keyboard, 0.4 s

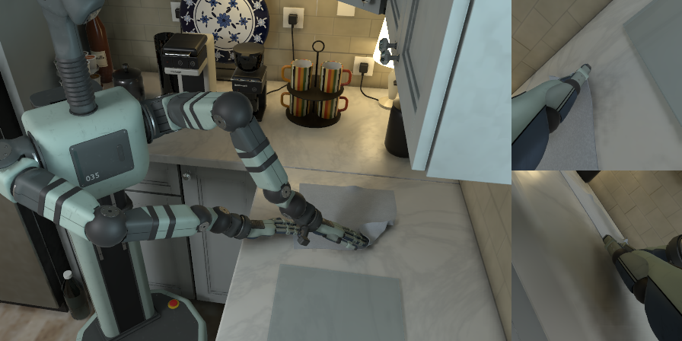R 42 946 931, 32 94 8, 91 -33 24, 25, tips 46 87 63, 22 120 81, 3 129 86, -15 122 82. L 209 924 866, 13 98 -12, -98 10 -18, 25, tips 47 -87 63, 22 -121 81, 4 -129 86, -15 -121 82. Camera 1845, 0 59 80, 100 0 0

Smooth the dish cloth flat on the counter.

R> x15 middle 1 0 -1 L> d49 w5 e1 x1
